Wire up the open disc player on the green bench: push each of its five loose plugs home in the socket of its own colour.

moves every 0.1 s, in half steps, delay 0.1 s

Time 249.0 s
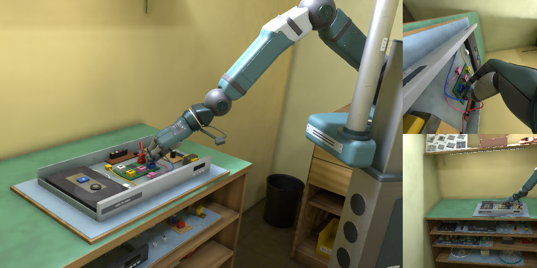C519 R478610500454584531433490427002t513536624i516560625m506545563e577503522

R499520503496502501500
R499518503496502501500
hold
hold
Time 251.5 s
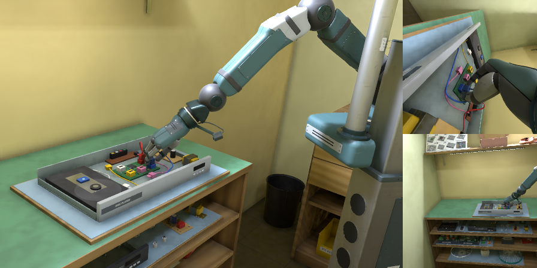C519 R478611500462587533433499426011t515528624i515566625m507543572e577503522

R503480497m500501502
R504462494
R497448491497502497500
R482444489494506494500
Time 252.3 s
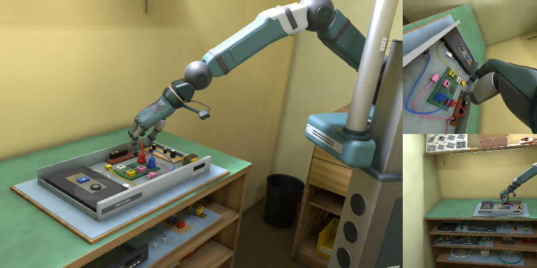C519 R467598496473592528424497435011t515528624i515565625m507544574e576504522

R420514496483524489500
R425524496483524489500
R440524497487518492500
R459516497492512496500
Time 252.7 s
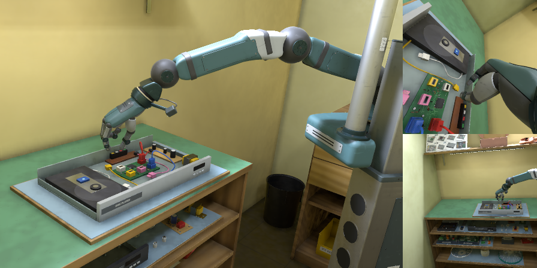C519 R450602495488597520413500450011t515528624i515565625m507544574e565526521

R480504498496506499500
hold
hold
R500498500
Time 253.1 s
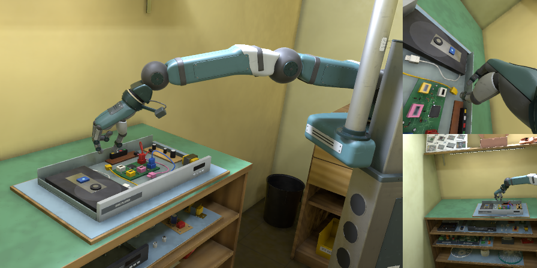C519 R447604495490598518411500454011t515528624i515565625m507544574e562540521

R499502498501498502500t500501500
R504518494508490504500t500505499i501495499m500500499
R509536490514480504500t500501500i500499500m499500500
R509540490511482502500
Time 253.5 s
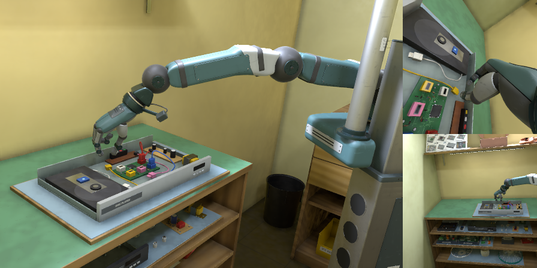C519 R447606494488597521414500449008t516530624i515563625m507544574e562540521

R506538494507490502500
R502530499i500501500
R500522500t500499500
R500512500
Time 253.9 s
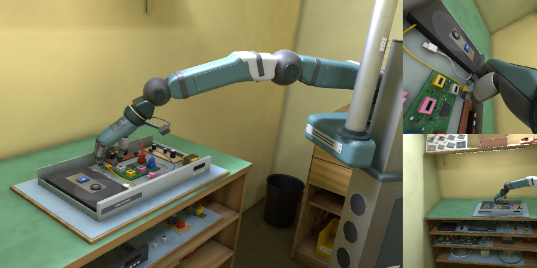C519 R448614493485596524418501443009t515530624i515564625m506544574e562542520

R502504499500498500500
hold
R500500500500500500500
Ri499501500
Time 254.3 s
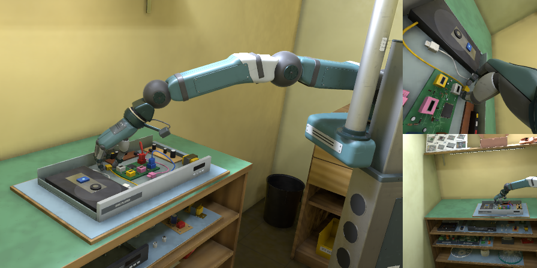C519 R448615493485596524418501443010t515529624i516564625m506544574e562543520

Rt500504500i500497500
hold
Rt500504500
Rt500504500i500496500
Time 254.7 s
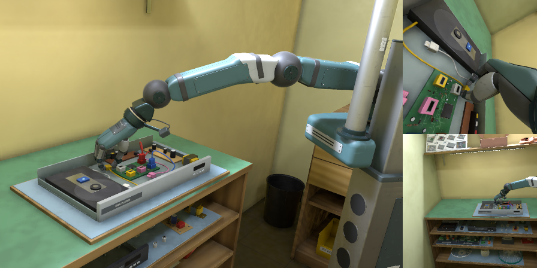C519 R448615493485596524418501443006t515532624i516562625m506544574e562543520

Rt500504500
Rt500501500i500499500
Rt500504498i501496498m501500498
Rt500507497i501493497m501500497
R501498502
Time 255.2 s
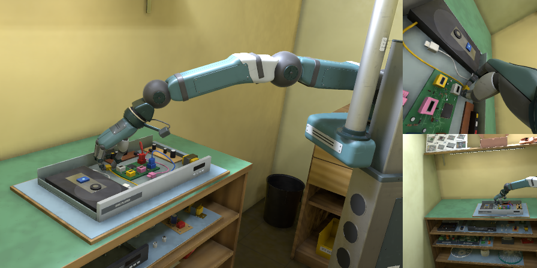C519 R448615493485596524418501443004t515533624i516561625m506544574e562543520

R502484499t500505499i500495499m500500497
R506468498501498502500t500503500i500498500m500500497
R516460490504492505500m500500497
R528462484507486508500m500500497
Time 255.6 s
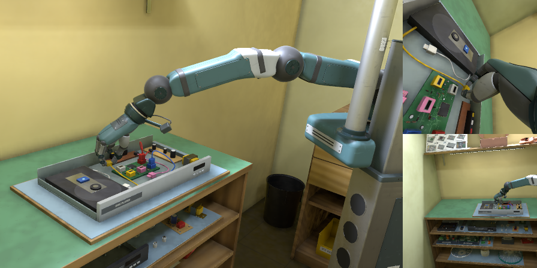C519 R449611493483595525419501442004t515533624i515561625m507544570e562539520

R536476481510480511500t501503499
R538492481513476514500
R540500480516474516500
R540504482517474518500
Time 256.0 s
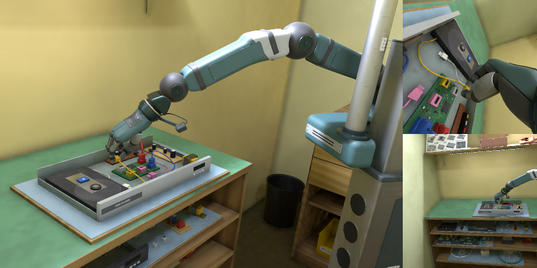C519 R456607489470591529429499430004t515534624i515561625m507544568e567523518

R538504483517476518500
R536506481514478516500
R531512485513482514500
R524518490510486511500
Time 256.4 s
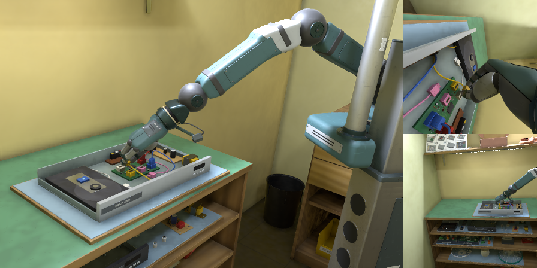C519 R464607485452582532443499418004t515534624i515561625m507544568e572514516

R513512494506492504500
hold
hold
hold
R502504499500500500500
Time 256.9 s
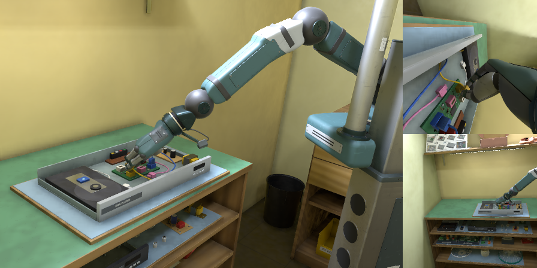C519 R466609484448579533447500415004t515533624i515561625m507544568e573512515

R503508501503498501500
R503508501
R502506499m500500501
R500506500t500502500
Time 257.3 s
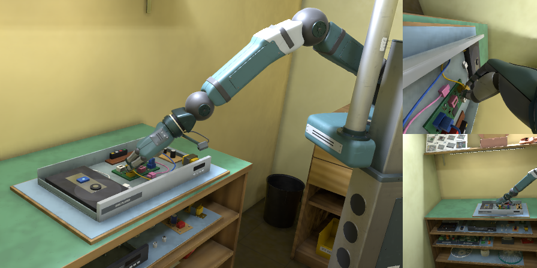C519 R466611484447578533448501415004t515533624i515561625m507544568e572513515

R500506500t500501500i500498500m500500502
R500508500i500499500
R500508500m500500502
hold
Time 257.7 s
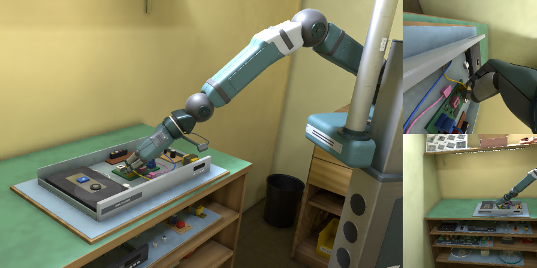C519 R466612484447578533448501415005t515533624i515561626m507544569e572514515

hold
R503494497496504493500t501502499i500498499m499500501
R506488494492510488500t501503499i501497499
R509488489486514484500t501504499i501496499m500500499
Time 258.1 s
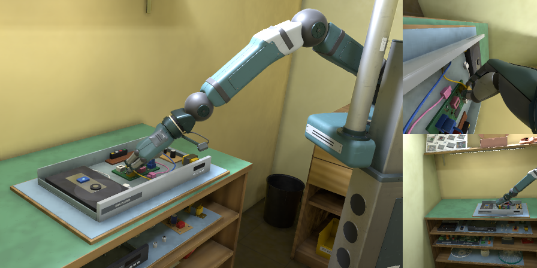C519 R467611484451581533446501416005t515533624i515561625m506544571e572514515

R510490486483520481500m500500498
R510494486482522479500
R508496487485522480500i500496499
R508506487488518483500m500500499
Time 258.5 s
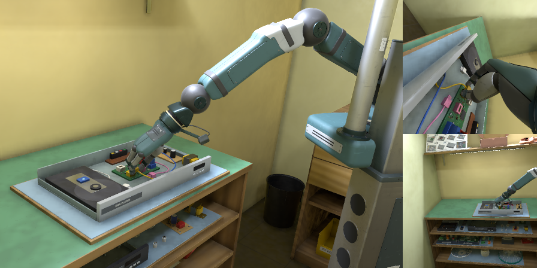C519 R469610481468590528434500425004t515533624i516561625m506544569e573513515

R507514489489514487500
R504520494
R502520499499502498500
R497512503
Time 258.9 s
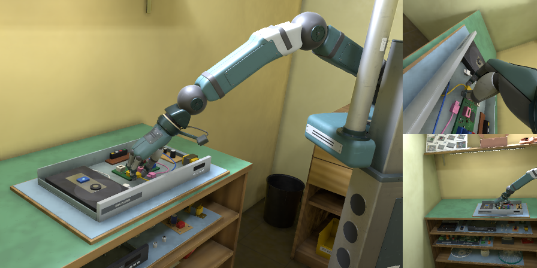C519 R471614479478594525428501431004t515533624i516561625m506544569e572516514

R493504504500502500500
R495498504501500502500
R499494504503496503500
R501488504507490508500
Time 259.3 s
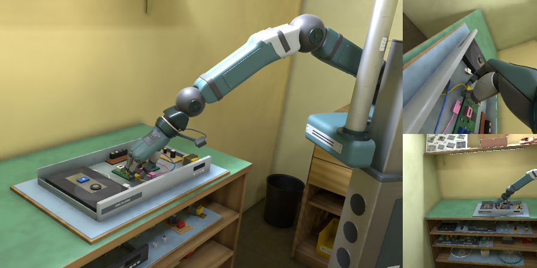C519 R470615480477594525428501431004t515533624i516560625m506544569e571517514

R502486506511484513500
R501488508514480516500
R499488509516480516500
R496490508513484513500
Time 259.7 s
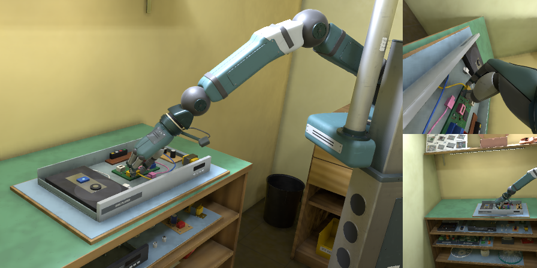C519 R469612481464589530437501422004t516533624i516560625m506544569e572514514

R496492506508492510500
R494494506
R492496507
R494498506
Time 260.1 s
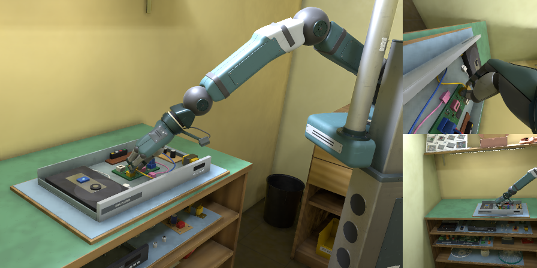C519 R468610482458585532442501419004t516533624i516560625m506544569e573512515

R496498506
R497498503
hold
R502498499
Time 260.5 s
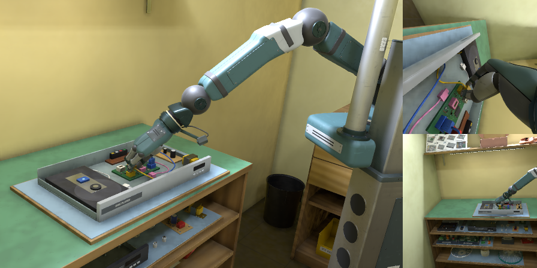C519 R467610483458585532441501419004t516533624i516560625m506544569e572513515

R506494498
R503488497
R499486498
R492488503499504492500
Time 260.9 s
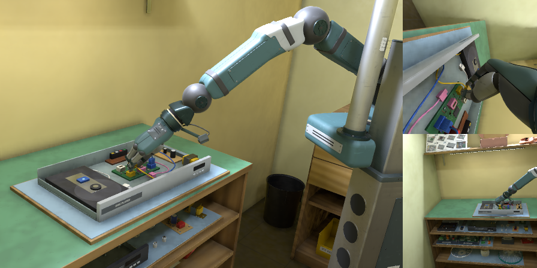C519 R467608483458585532441501419004t516533624i516560625m506544569e573512515

R486492507499508485500
R489498506498506488500
hold
R502500499500500500500
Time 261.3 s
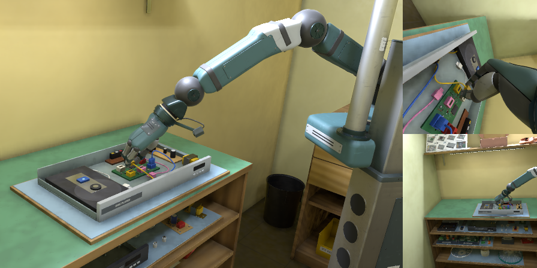C519 R465607484466588533439505421004t516533624i516560625m506544569e572514516

hold
R502500499498502501500
R508502491492508496500
R518504483485514494500
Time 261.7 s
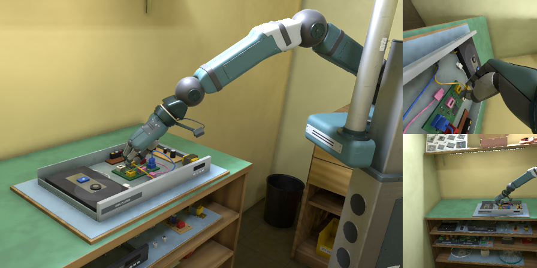C519 R466607484466589532437504422004t516533624i516560625m506544569e572514516

R521510480483516493500
R519514483485516494500
R511520490490510497500
R504522494
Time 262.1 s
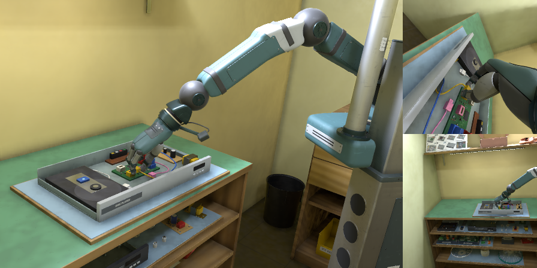C519 R470610479474593525429499429004t516533624i516560625m506544569e573513514

R501524497
R500522500
R496512506
R492502509500502500500
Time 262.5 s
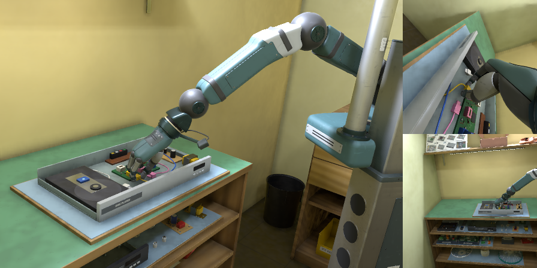C519 R470615479474593525429499430004t516533624i516560625m506544569e571516514

Rt499504499
hold
hold
R499496503
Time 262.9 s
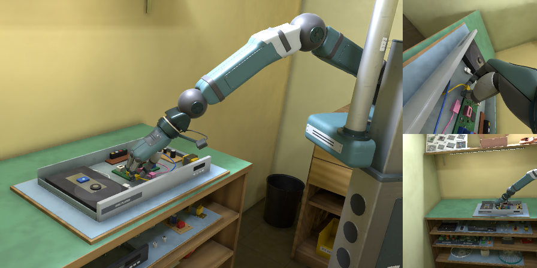C519 R470615480474593525428499430004t516533624i516560625m506544568e571516514

R499494503503496503500
R499492504507490508500
R501488504513484513500
R502486506516480516500
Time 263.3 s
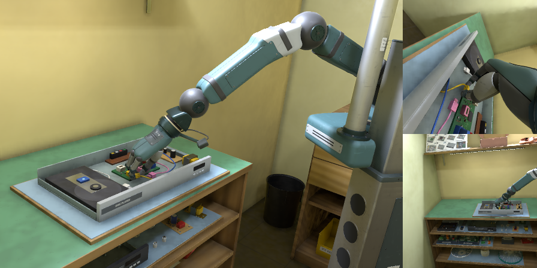C519 R469613480469591527432499427004t515533624i516560625m506544568e572515514

R501488508515480518500
R498492507511486515500
R496494508508490510500
R494494506504496505500
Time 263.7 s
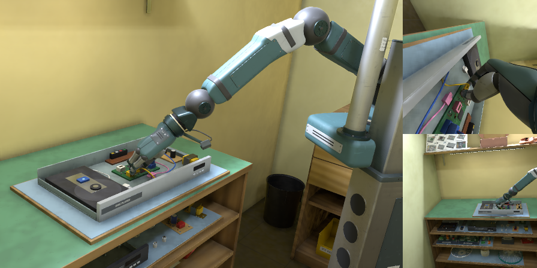C519 R469611482455584531442499418004t515533624i516560625m506544568e573512515

R492496507
R492498507
R494498506
R497496503500500500500
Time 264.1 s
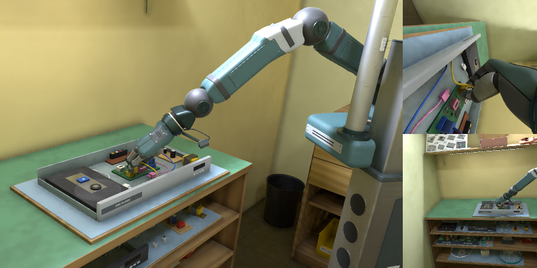C519 R467610483454583531443499418004t515533624i516560625m506544568e573513515

hold
R504496499
R505494496
R503488497
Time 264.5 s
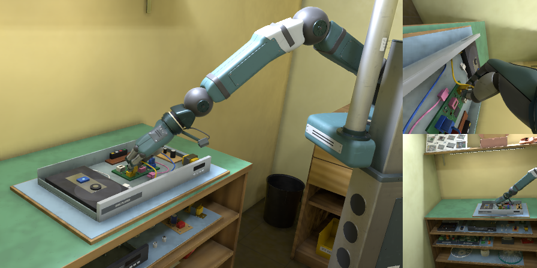C519 R467609483454583531443499418004t515533624i516560625m506544568e573512515

R500486500499500498500
R491490503498506488500
R482494508499510477500
R487498506499508484500
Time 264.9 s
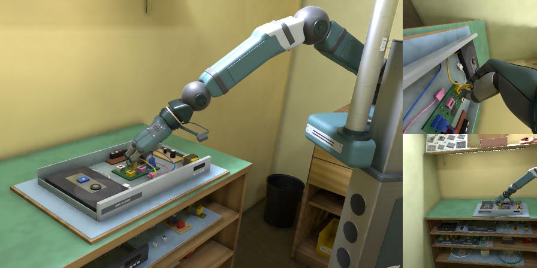C519 R466607483460586532440502420004t515533624i516560625m506544568e573512515

hold
R502498499
hold
hold
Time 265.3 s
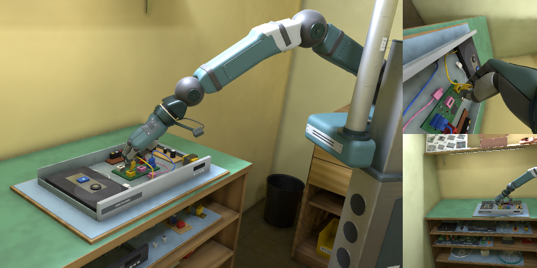C519 R465607484465588533439505421004t515533624i516560625m506544568e572514516

R499502503501502496500t501505499
R498504505500504494500i501496499m500500499
R497504503
R500504500
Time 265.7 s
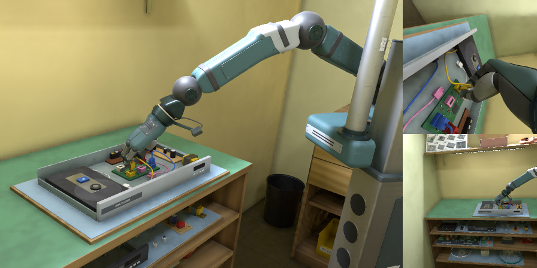C519 R465608485468589533437506422004t515533624i516560625m506544568e571515516

R502504499
R501502497
R501502497
R501500496
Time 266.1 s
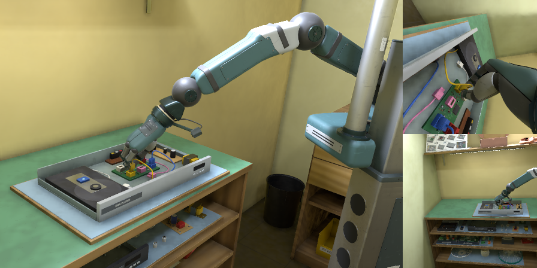C519 R465608484468589533437506422004t515533624i516560625m506544568e571516516

R501500496500500500500
hold
R500502500
R501502502501500502500
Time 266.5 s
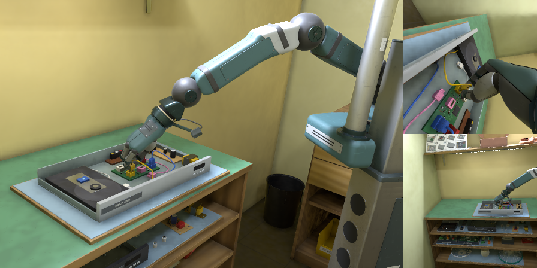C519 R465608484468589533438506422004t515533624i516560625m506544568e571516515

R501504504498500511500t502505499m500500499
R502504506494500519500
R504502505494500515500
Rt502506498i500494498m500500499
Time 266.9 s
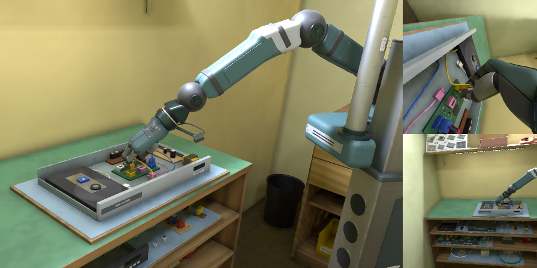C519 R465609485460586531437499422004t515534624i516560625m506544567e571514516

Rt502505499i500495499
R498502501500500500500t502506498i500494498m500500499
Rt502509498i501492498m500500498
R499506503501498504500t502511497i502489496
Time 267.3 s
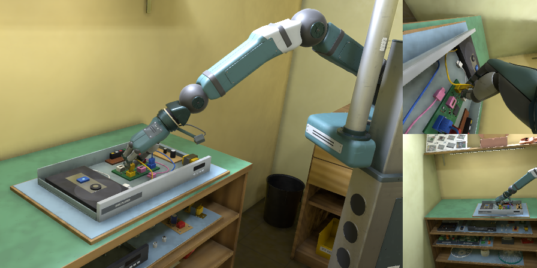C519 R465609485459586530437497422004t516534624i516560625m506544566e572514516

R499508504500498506500t502513496i502488496m500501498
R499508503497504503500t502513496m500501498
R498508501492508496500i502488496
R500508500491510492500
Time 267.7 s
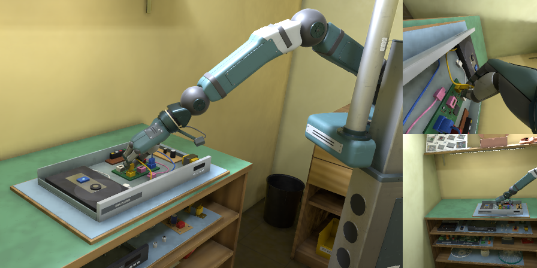C519 R464609485457586529437494423003t515534624i516559625m506545564e572514516

R504508499492508494500
R506510498496502499500
R508512497502496506500
R508512497505492509500
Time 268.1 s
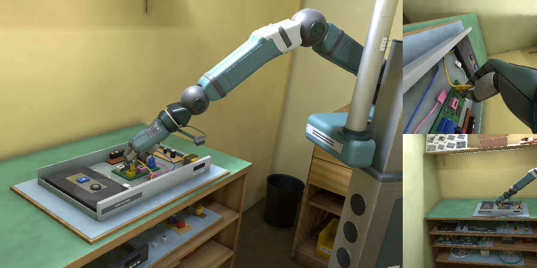C519 R465609485459587527434492426003t514534624i516559625m507545563e572514516

R503512497507492508500t505513496
R498514501501498504500
R495514504495504498500
R497514503494506496500
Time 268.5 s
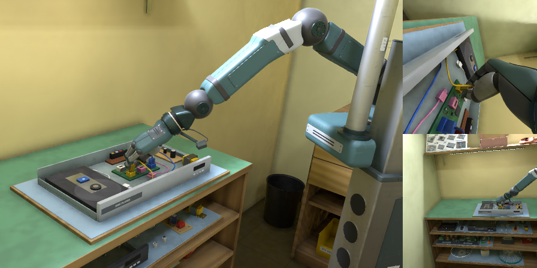C519 R465610485454584527436490424003t514534624i516559625m507545563e572513516

R500514500494504496500
hold
hold
R500514500499500498500
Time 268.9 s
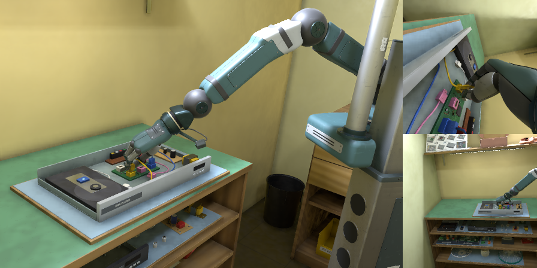C519 R465610485456586526434489426003t514534624i516559625m507545563e572513516

hold
Rt506516495i502486495
R502516499500500500500t507520493i503482493
R502518499498502501500
R502520499498502501500
R502522499498502501500
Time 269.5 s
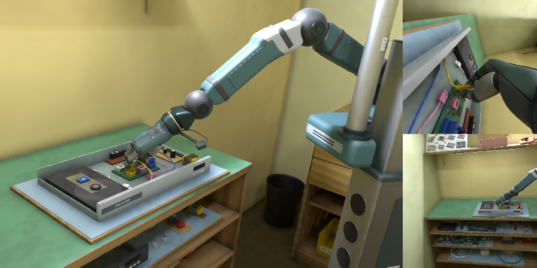C519 R465610485455586525434487426003t514534624i516559625m507545563e572513516

R502524499498502501500
R501524497498502501500t504520493
hold
hold
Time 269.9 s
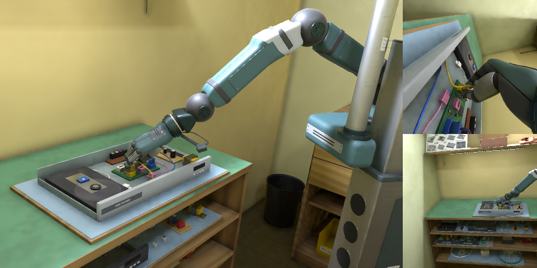C519 R465611485453585524433484427002t512535624i516559625m507545563e572514516

hold
R502516499
R502514499501500497500t505515496i503486495
R498506501504500492500t502505499i501495499
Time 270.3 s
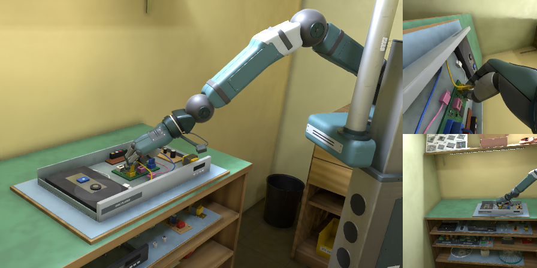C519 R465611485453585524433484427002t511535623i516560625m507545563e572514516

R496498501504500488500t500499500i500501500
R496496499506500485500t499496500i499503500
R496496499506498487500t499496500i499503500
R497494499506498487500
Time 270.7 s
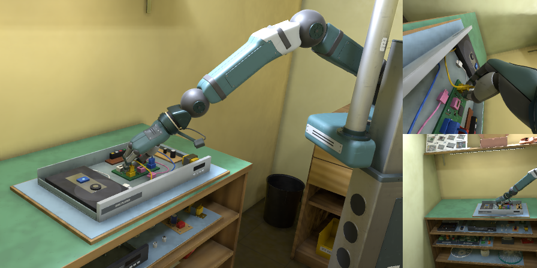C519 R465611485461588527433492427006t512532624i516562625m507545563e571514516

R497492499504498488500t500498500i500501500m500500501
R500494500t502498500i500501500m500498504
Rt503498500i500501500m500497505
R500498500500500500500m500500505
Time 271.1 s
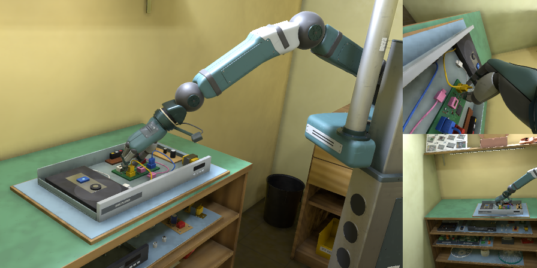C519 R465610485466589529433499426009t512530624i515564625m507544565e571515516

R500500500t502499500i500501500m500500503
R502498499t501499501i500501500m500500502
R504478499i500501500m500500502
R504458494t501499500m500500502
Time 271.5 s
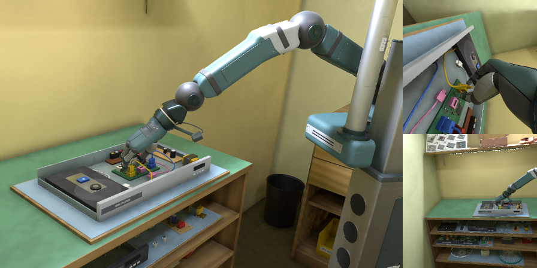C519 R465609485466590529433499426011t514528624i515565625m507543569e571515516

R504450488492506496500m500500502
R501452485485514493500m500500502
R494466483482520491500m500500502
R490480484480522490500m500500502
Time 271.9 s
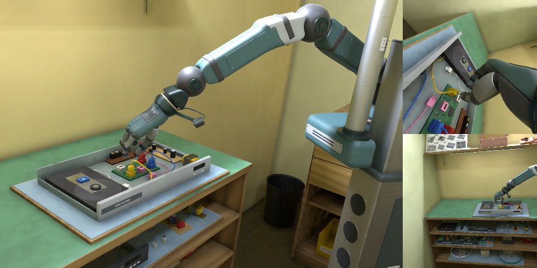C519 R465599482471593525428496431012t515528624i515566626m507543572e574510516

R490490484478524491500m500500502
R490496484478526491500
R489498485478526491500
R489500485478526491500
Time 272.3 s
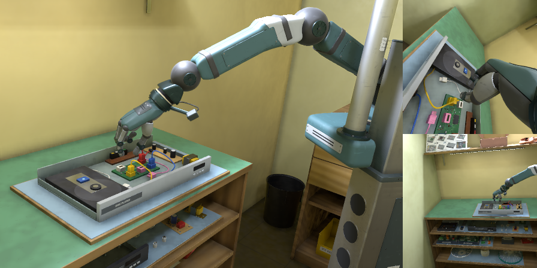C519 R463597478482598513416492447012t515528624i515566626m507543574e572513516

R490504484478526491500
R490508484478524491500
R489514487480524490500
R489518487480526490500
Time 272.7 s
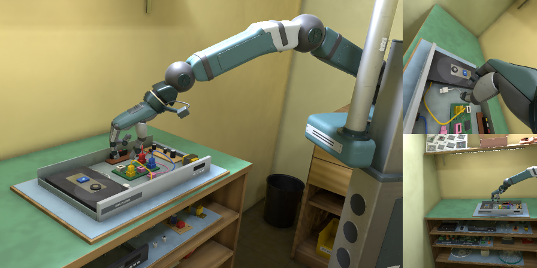C519 R461599474491600499406492466012t515528624i515566626m507543574e570517515

R491520486478526493500
R492518488481522494500
R496512493490512495500
hold
